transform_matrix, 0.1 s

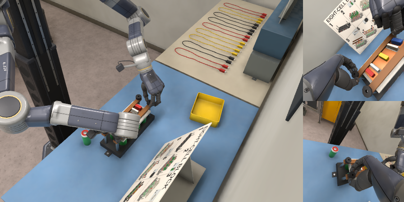R 460 -122 114, 0 0 -100, -79 62 0, 18, tips 14 30 124, 23 64 125, 6 62 125, -10 43 56, -22 41 51. L 461 98 116, -1 0 -100, -96 29 1, 18, tips 16 -29 124, 24 -62 125, 6 -63 125, -10 -43 56, -22 -42 51. Base. Camera 829 -519 889, -34 59 -73, 83 55 5
right matrix: -0.617 -0.787 -0.001 0.460 -0.787 0.617 -0.002 -0.122 0.003 0.000 -1.000 0.114; gripper: 0.018; thumb: 0.014 0.030 0.124; index: 0.023 0.064 0.125; middle: 0.006 0.062 0.125; ring: -0.010 0.043 0.056; little: -0.022 0.041 0.051
left matrix: -0.291 -0.957 -0.006 0.461 -0.957 0.291 -0.001 0.098 0.002 0.005 -1.000 0.116; gripper: 0.018; thumb: 0.016 -0.029 0.124; index: 0.024 -0.062 0.125; middle: 0.006 -0.063 0.125; ring: -0.010 -0.043 0.056; little: -0.022 -0.042 0.051
base: 0.000 0.000 0.000

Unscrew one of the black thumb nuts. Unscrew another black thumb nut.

right matrix: -0.169 -0.986 -0.005 0.459 -0.986 0.169 -0.010 -0.123 0.011 0.003 -1.000 0.115; gripper: 0.003; thumb: 0.016 0.042 0.121; index: 0.023 0.058 0.123; middle: 0.006 0.057 0.122; little: -0.021 0.041 0.051
left matrix: 0.198 -0.980 -0.002 0.460 -0.980 -0.198 0.003 0.099 -0.004 0.002 -1.000 0.115; gripper: 0.003; thumb: 0.016 -0.040 0.121; index: 0.022 -0.055 0.123; middle: 0.006 -0.056 0.123; little: -0.021 -0.041 0.051
